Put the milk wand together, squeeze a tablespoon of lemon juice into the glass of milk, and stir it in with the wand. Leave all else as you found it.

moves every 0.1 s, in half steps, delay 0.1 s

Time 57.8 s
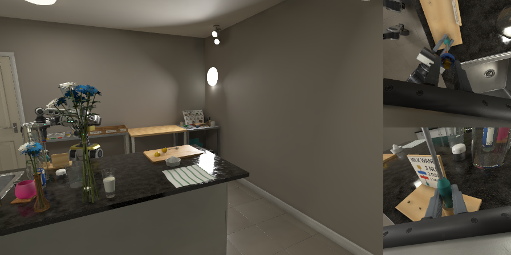C511 R212636640585524454452500412019e123584709 L209594641500600500503500400024e260550691

L500500500500440500500
hold
hold
L500500500500500500500
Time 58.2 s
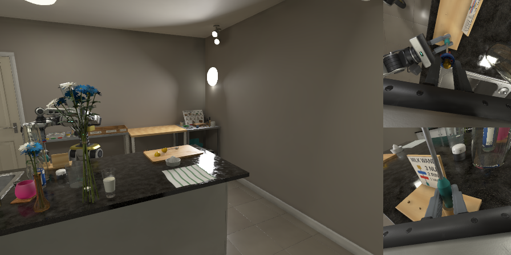C511 R212636640585524454452500412019e123584709 L209594641500600499547500412024e260549692

hold
L500500500500500500476
hold
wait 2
L500500500500508500500
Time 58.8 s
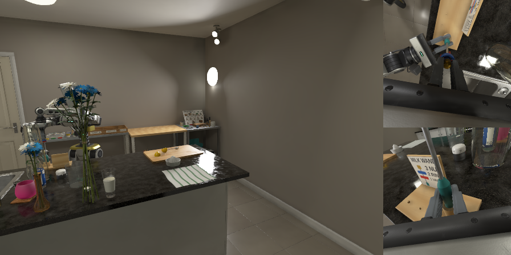C511 R212636640585524454452500412019e123584709 L209594641500600499547500412015e260549692

L500500500500544500500
L500500500500582500500
L500500500500598500500
L500500500500602500500
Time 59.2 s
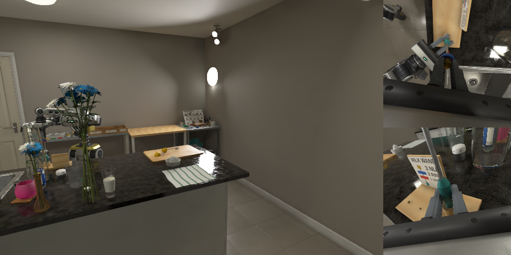C511 R212636640585524454452500412019e123584709 L209594641500600500517500401015e260550691

L500500500500604500500
L500500500500604500500
L500500500500604500500
L500500500499604501500
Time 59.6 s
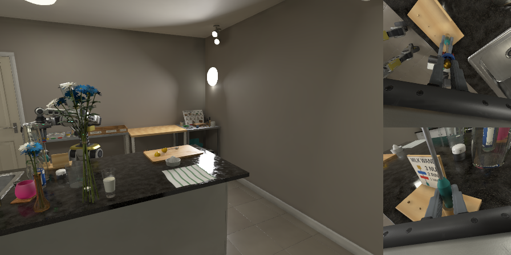C511 R212636640585524454452500412019e123584709 L209594641500600500442500418015e260552691

L500500500499602501500
L500500500500602500500
L500502500500604500500
L500502500499604501500
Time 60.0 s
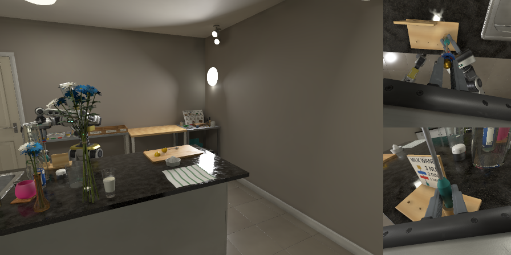C511 R212636640585524454452500412019e123584709 L209594642500600500402500483015e260553690

L500502500499604501500
L499502499500604500500
L499502499500604500500
L500502500499604501500
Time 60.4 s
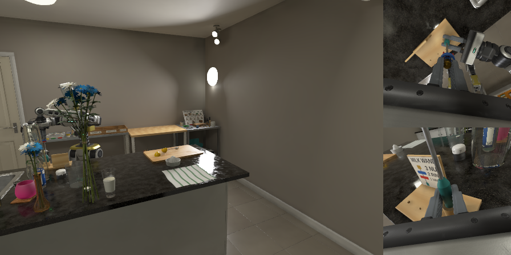C511 R212636640585524454452500412019e123584709 L209594642500600500418500558015e260555690

L500502500499602501500
L500502500500602500500
L500502500500604500500
L500502500500604500500
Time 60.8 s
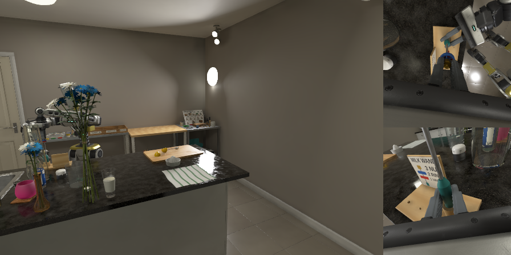C511 R212636640585524454452500412019e123584709 L209594642500600500483500598015e260556689

L500502500500604500500
L499502499500604500500
L499502499500604500500
L500502500500604500500
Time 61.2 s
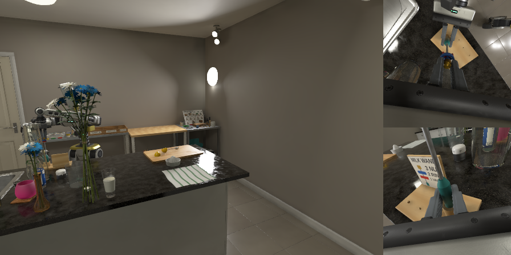C511 R212636640585524454452500412019e123585709 L209594642500600500566500576015e260557689

L500502500499602501500
L500502500499602501500
L500502500500604500500
L500502500500604500500
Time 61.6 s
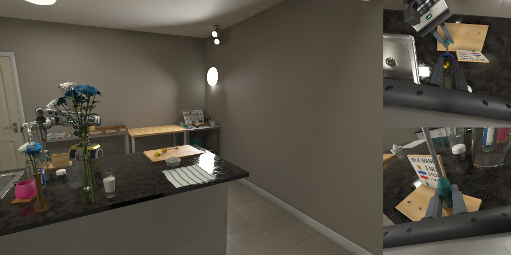C511 R212636640585524454452500412019e123584709 L209594642500600500598500517015e260558689

L500502500500604500500
L500502500500596500500
L500502500500560500500
hold
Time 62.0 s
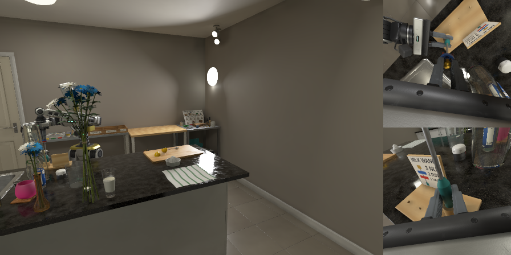C511 R212636640585524454452500412019e123584709 L209594642500600500583500444015e260558689

hold
L500502500500500500500
hold
L500502500500498500510
hold
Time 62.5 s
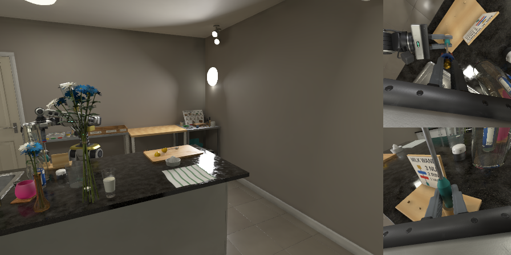C511 R212636640585524454452500412019e123584709 L209594642500600500577500436015e260558689

hold
hold
L500498500500494500500
L499498499500456500500e500490503
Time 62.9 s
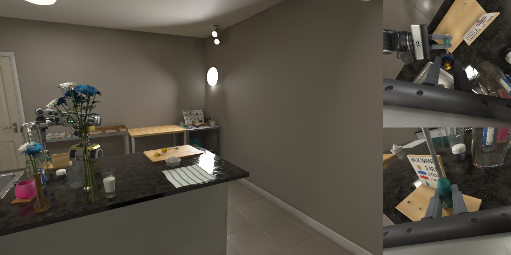C511 R212636640585524454452500412019e123584709 L209594642500600500577500437025e260558689

L499500499500418500500
L500500500500400500500
L501500501500396500500
L500500500500396500500
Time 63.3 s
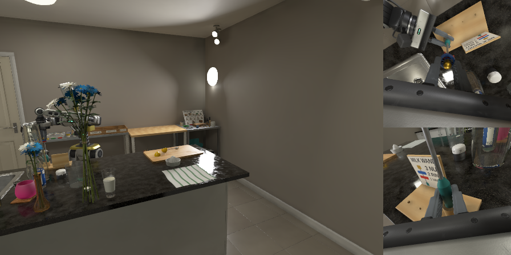C511 R212636640585524454452500412019e123584709 L209594641500600500599500483025e260557689

L500500500500398500500
L500500500500398500500
L500500500500396500500
L500500500500396500500
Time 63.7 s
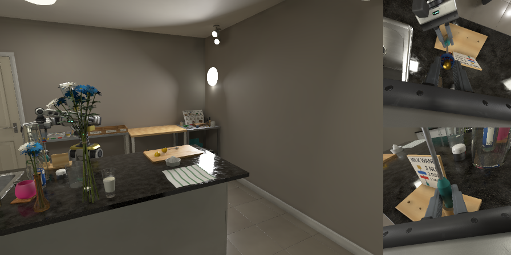C511 R212636640585524454452500412019e123584709 L209594642500600500582500558025e260556689

L500500500500396500500
L500500500500398500500
L500500500500398500500
L500500500500396500500
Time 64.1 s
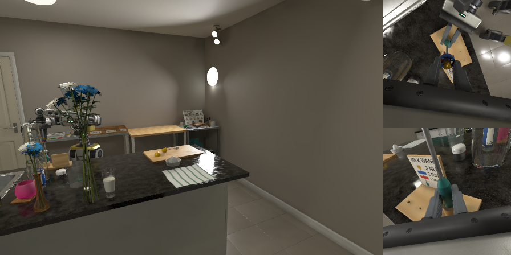C511 R212636640585524454452500412019e123584709 L209594641500600500517500599025e260556689

L500500500500396500500
L500500500500396500500
L500500500500396500500
L500500500500398500500
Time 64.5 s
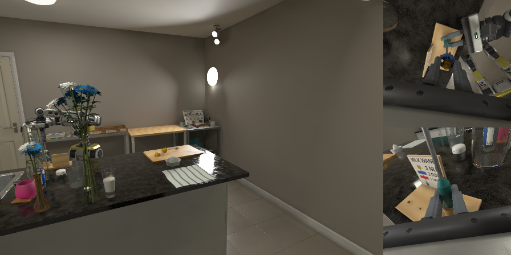C511 R212636640585524454452500412019e123584709 L209594641500600500442500582025e260555689

L500500500500398500500e499486504
L500500500500396500500
L500498500500396500500
L500500500500398500500
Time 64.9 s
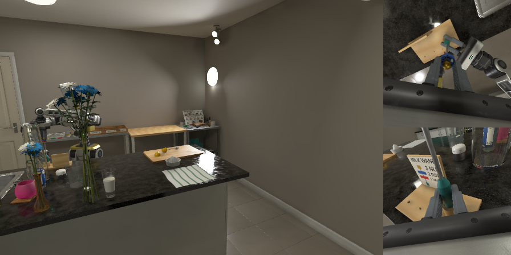C511 R212636640585524454452500412019e123584709 L209594641500600500401500517025e260553690

L500500500500398500500
L500500500500396500500
L500500500500396500500
L500500500500396500500
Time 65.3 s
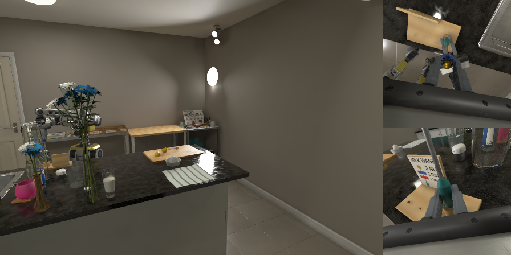C511 R212636640585524454452500412019e123584709 L209594641500600500418500442025e260552691

L500500500500396500500
L500500500501398501500
L500500500501398501500
L500500500501396499500
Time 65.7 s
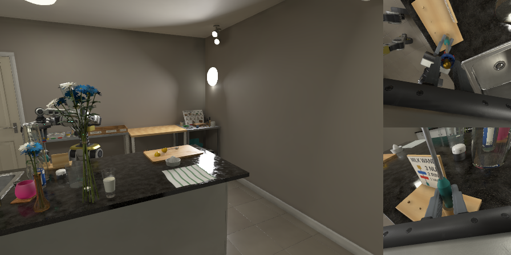C511 R212636640585524454452500412019e123584709 L209594641500600500483500401025e260551691

L499500501501404499500
L500500500500440500500
hold
hold
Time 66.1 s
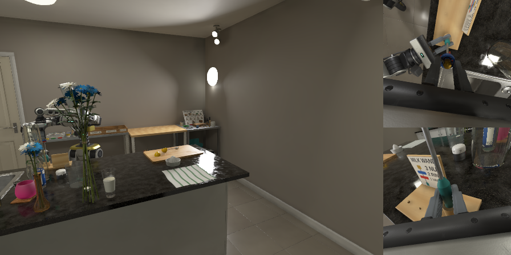C511 R212636640585524454452500412019e123584709 L209594641500600500546500411025e260550691

L500500500500500500500
hold
L500500500500500500476
hold
hold
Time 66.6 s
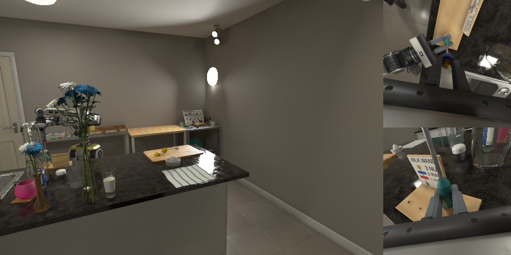C511 R212636640585524454452500412019e123584709 L209594641500600500547500412015e260550691

hold
L500500500500508500500
L500500500500544500500
L500500500500580500500
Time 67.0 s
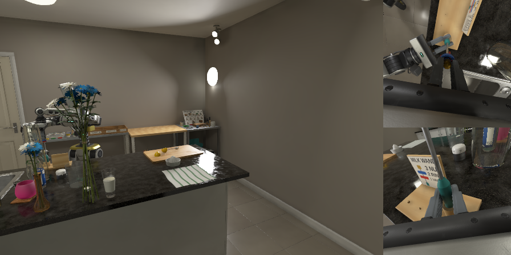C511 R212636640585524454452500412019e123584709 L209594641500600500541500409015e260550691

L500500500500596500500
L500500500500600500500
L500500500500602500500
L500500500500602500500
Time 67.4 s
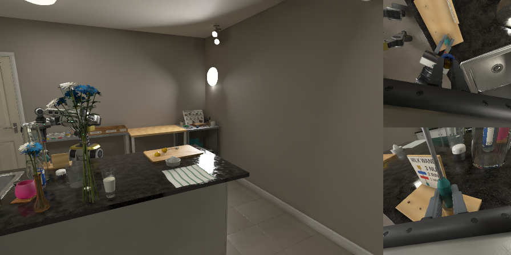C511 R212636640585524454452500412019e123584709 L209594641500600500461500408015e260552691

L500500500499600501500
L500500500499600501500
L500500500499602501500
L500500500500602500500
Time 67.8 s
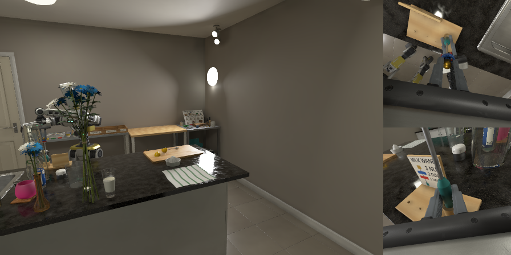C511 R212636640585524454452500412019e123584709 L209594642500600500412500452015e260553690

L500500500500602500500
L500500500499600501500
L500500500499600501500
L499500499499602501500
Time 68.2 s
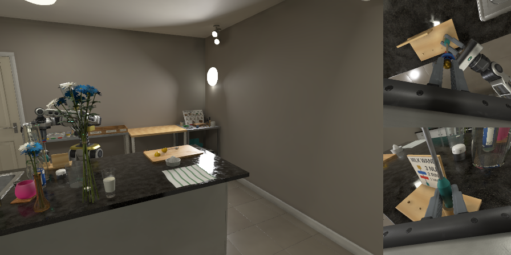C511 R212636640585524454452500412019e123584709 L209594642500600500404500527015e260554690

L499500499500602500500
L500500500500600500500
L500500500500600500500
L500500500500602500500
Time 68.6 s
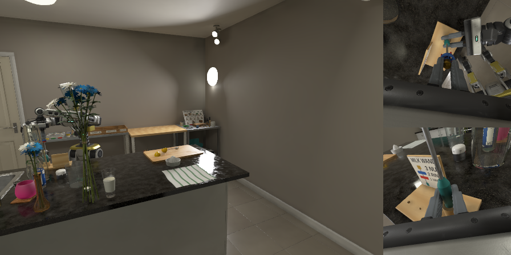C511 R212636640585524454452500412019e123584709 L209594641500600500457500591015e260556689

L500500500500602500500
L499500501499602501500
L500500500500602500500
L500500500500594500500
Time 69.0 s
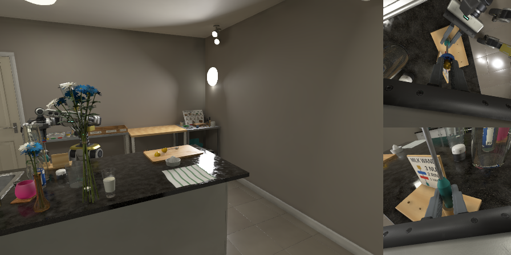C511 R212636640585524453452500412019e123585709 L209594642500600499523501597015e260556689

L500500500500560500500
R501500501500498500500 L500500500
L500500500500504500500
hold
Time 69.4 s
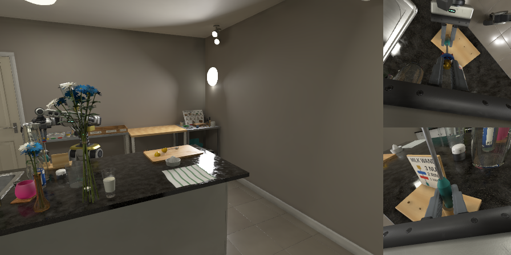C511 R212636640585524454452500412019e123584709 L209594641500600500556500583015e260557689

L500500500500500500540
L500500500500500500540
L500500500500500500540
L500500500500500500540
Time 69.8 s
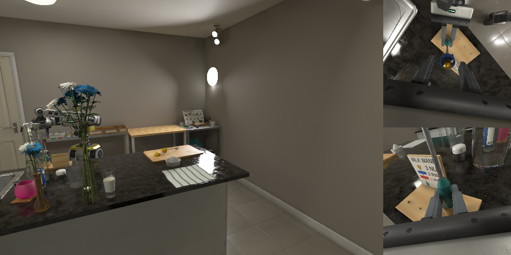C511 R212636640585524454453500412019e123584709 L209594641500600500556500583056e260557689

L500500500500500500539
hold
L500500500500496500500
L500500500500468500500
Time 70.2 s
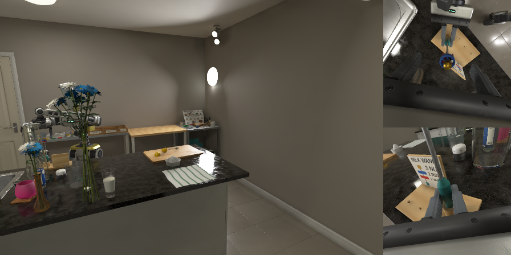C511 R212636640585524454453500412019e123584709 L209594641500600500556500583095e260557689

L500500500500440500500e500488503
L500498500500428500500
L500496500500430500500
L500484500501448501500
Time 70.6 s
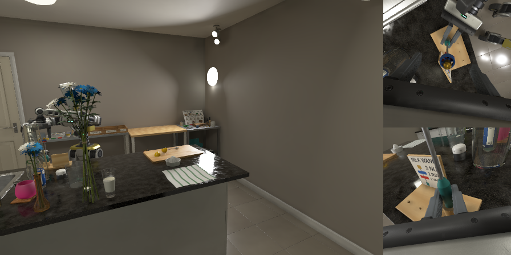C511 R212636640585524454453500412019e123584709 L209594641500600500515500599095e260555690

L501468501500470503500
L504458504497476506500
L507460504494476509500
L514474506492476517500
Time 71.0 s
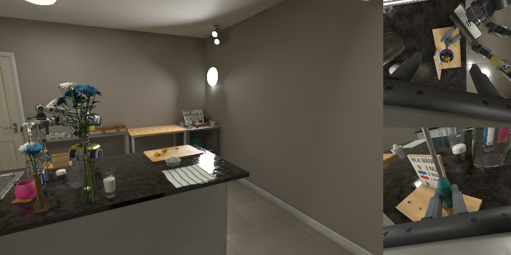C511 R212636640585524454453500412019e123584709 L209587642497600498489501599095e260552690

L517486508487478524500
R500500500 L521492510486480528500
R500498500 L521494510486480528500
R500490500 L521494510486480526500
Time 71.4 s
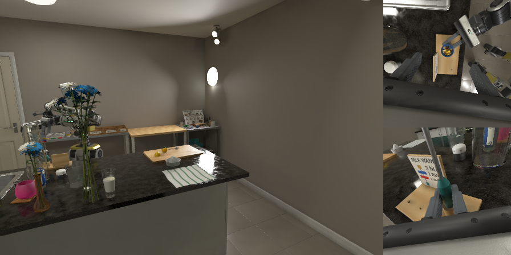C511 R212636640585524454453500412019e123584709 L214584644478596485469508595095e281554693

R500480500 L518494510486480526500
R500470500 L518496510487480527500
R500462500 L521498510487480527500
R500454500 L523498508487480527500
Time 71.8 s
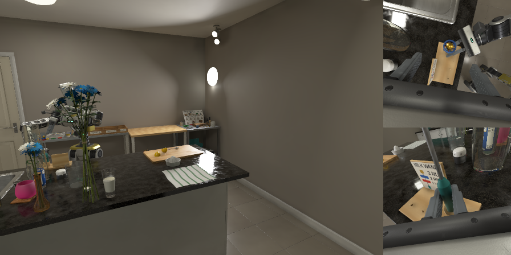C511 R212631640585524454452500412019e122582709 L218583646465589472455510589095e292557697

R497448503 L523498508486480526500
R483436509 L523500508485480527500
R470428516 L523500508486480528500
R466446520 L523500508487480527500
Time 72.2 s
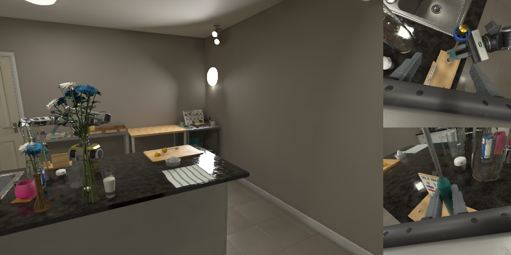C511 R210618641585524454452500412019e119573710 L223583648453576456440509579095e306562705

R469470517 L524502510486478526500
R482488510 L524504510486478526500
L523504508486480526500
L520502506489484520500
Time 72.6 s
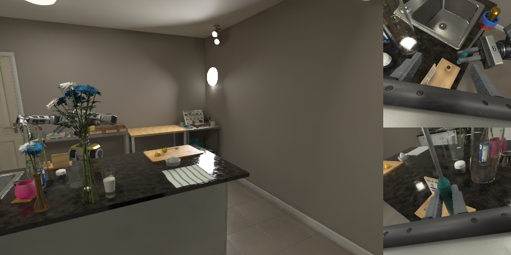C511 R205612644585524454453500412019e112565714 L228583651447558438425503566095e319569717

L513502504494490514500
L506502503
L503500500499498501500
hold
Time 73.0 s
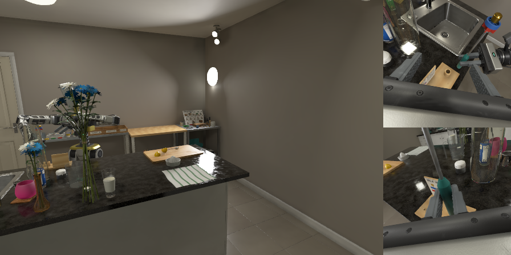C511 R205612644585524454453500412019e112565714 L230583651447553434422500563095e321571720

L500500500
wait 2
R500498500500502500500
R499496501500506500500
R497494503501510501500
